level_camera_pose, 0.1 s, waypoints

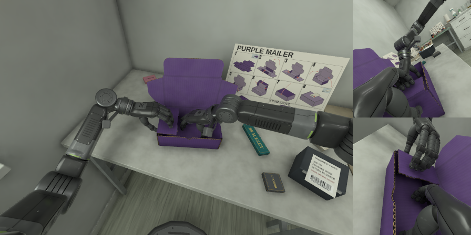R 66 528 389, -2 100 1, -82 -2 57, 80, tips 15 -1 124, 21 94 125, 4 94 125, -12 95 122, -27 95 107. L -57 471 372, 51 86 -7, -86 52 2, 52, tips 14 -14 124, 21 -81 126, 4 -82 125, -13 -82 122, -27 -83 109. Base. Head 3 44. Camera 545, 0 74 67, 100 0 0
R516632347498600501418498557080t500500500i500500500m500500500r500500500l500500500 L486618343551586493414552502052t500500500i500500500m500500500r500500500l500500500 B500500500 E500500

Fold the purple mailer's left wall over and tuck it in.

R516634347497600502419496558065t501508501i500499499l500501500 L487620343531595489405531501055t501503500m499500500l500501500 B499500501 E502500
